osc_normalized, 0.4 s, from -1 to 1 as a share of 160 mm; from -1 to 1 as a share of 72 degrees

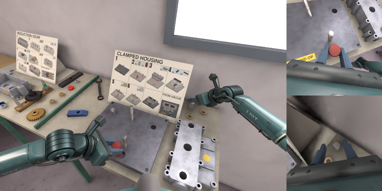R 660 -253 940, 63 32 -71, 45 -89 -1, 49. L 372 110 950, 40 -50 -77, -79 -62 0, 31. Base. Head 2 41. Camera 114 2 1435, 75 2 -66, 3 -100 0

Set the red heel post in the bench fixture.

[0.000, 0.000, 0.000, 0.000, 0.000, 0.000, 0.11, 0.007, -0.033, -0.041, 0.000, 0.000, 0.000, 0.99, 0.000, 0.000, 0.000, 0.000, 0.000]
